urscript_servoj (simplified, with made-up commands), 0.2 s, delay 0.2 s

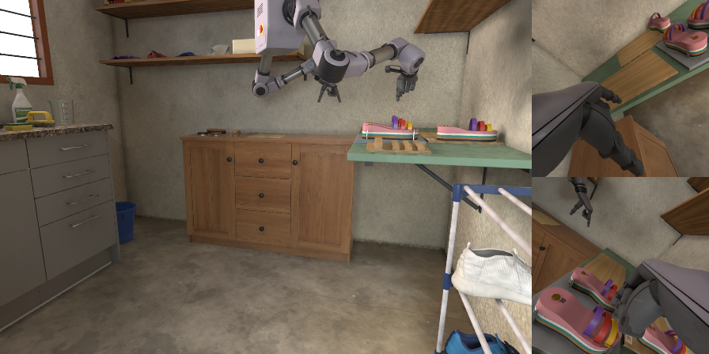R joints 1 44 114 87 -67 -44, 452 -280 1050, 12 32 -94, 48 81 33, 0, tips 21 44 81, 20 47 125, 5 43 75, -11 40 67, -27 38 60. L joints -15 32 139 31 -80 5, 379 301 1043, 0 1 -100, -94 35 0, 71, tips 15 12 123, 26 -105 125, 5 -43 74, -11 -40 66, -27 -38 59. Torso joints 587. Base. Camera -424 -1639 1049, 21 95 -22, 98 -22 0
right: servoj([0.0149, 0.7610, 1.9916, 1.5141, -1.1762, -0.7614])
right: rq_move(255)
right: set_thumb([0.021, 0.044, 0.081])
right: set_index([0.020, 0.047, 0.125])
right: set_middle([0.005, 0.043, 0.075])
right: set_ring([-0.011, 0.040, 0.067])
right: set_little([-0.027, 0.038, 0.060])
left: servoj([-0.2582, 0.5546, 2.4182, 0.5379, -1.3913, 0.0905])
left: rq_move(65)
left: set_thumb([0.015, 0.012, 0.123])
left: set_index([0.026, -0.105, 0.125])
left: set_middle([0.005, -0.043, 0.074])
left: set_ring([-0.011, -0.040, 0.066])
left: set_little([-0.027, -0.038, 0.059])
set_torso([0.587])
set_base([0.000, 0.000, 0.0000])

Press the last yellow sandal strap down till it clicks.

right: servoj([-0.0764, 0.8859, 2.0784, 1.5915, -1.0618, -0.7319])
right: set_index([0.020, 0.047, 0.124])
right: set_ring([-0.011, 0.039, 0.067])
right: set_little([-0.027, 0.037, 0.060])
left: servoj([-0.2551, 0.5497, 2.4155, 0.5367, -1.3948, 0.0863])
left: rq_move(66)
left: set_thumb([0.015, 0.013, 0.124])
left: set_ring([-0.011, -0.040, 0.065])
set_base([0.000, 0.000, -0.0001])
